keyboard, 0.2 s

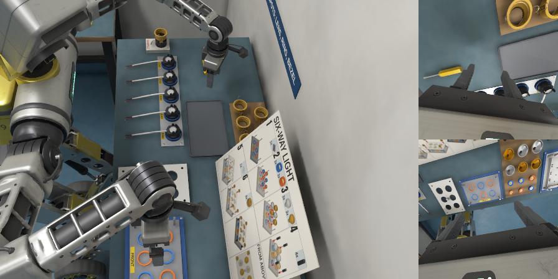R -50 770 287, 0 100 0, 11 0 -99, 110. L 88 992 926, -1 100 0, -37 0 -93, 60. Base. Camera 1081, 6 83 56, 100 -7 0

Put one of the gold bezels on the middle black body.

L> d35 f3 s28 e6
